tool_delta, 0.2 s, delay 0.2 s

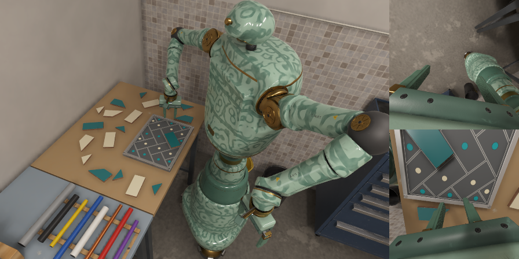R -54 948 1082, 0 100 0, -100 0 -2, 42. L 251 811 401, 0 100 0, -38 0 92, 110. Base. Camera 1808, 6 69 72, 100 -8 0

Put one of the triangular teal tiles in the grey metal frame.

R393510500500500544500 L500500500 B500500500
